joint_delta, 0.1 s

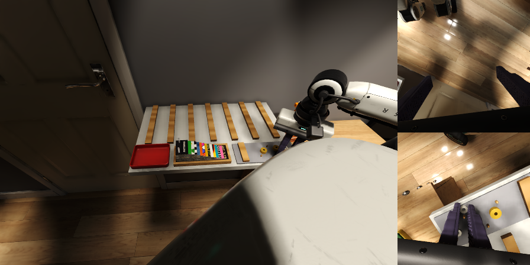R joints 100 126 -103 136 -98 91 -98, 185 -469 20, 0 0 -100, 95 32 0, 15. L joints 136 49 -112 104 121 -98 51, 405 245 254, 0 0 -100, 0 100 0, 128. Torso joints 357. Base. Head -40 46. Camera 131 -52 457, 53 -45 -72, -65 -76 0

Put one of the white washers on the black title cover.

R500500509501507507500494
